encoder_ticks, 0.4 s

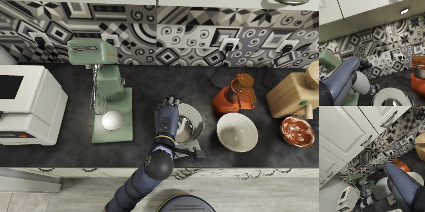R joints 110 44 -39 140 -99 89 -24, 332 -42 598, 29 93 -23, 93 -33 -15, 96, tips 15 -12 123, 21 106 124, 4 106 125, -13 107 122, -28 104 102. L joints 24 30 -8 140 23 -77 47, 522 176 330, 56 -38 -73, -82 -14 -55, 48, tips 15 -15 124, 21 -78 125, 4 -79 126, -12 -79 122, -28 -81 109. Torso joints 828. Camera 258 268 895, 45 -4 -89, 0 -100 4
3297,2552,1603,3646,925,3063,1769,96,15,-12,123,21,106,124,4,106,125,-13,107,122,-28,104,102,2319,2392,1952,3635,2308,1168,2580,48,15,-15,124,21,-78,125,4,-79,126,-12,-79,122,-28,-81,109,828

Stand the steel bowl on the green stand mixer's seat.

3298,2551,1603,3646,925,3064,1770,96,15,-12,123,21,106,124,4,106,125,-13,107,122,-28,104,102,2246,2293,1663,3676,1851,1053,2575,48,15,-15,124,21,-78,125,4,-79,126,-12,-79,122,-28,-81,109,828
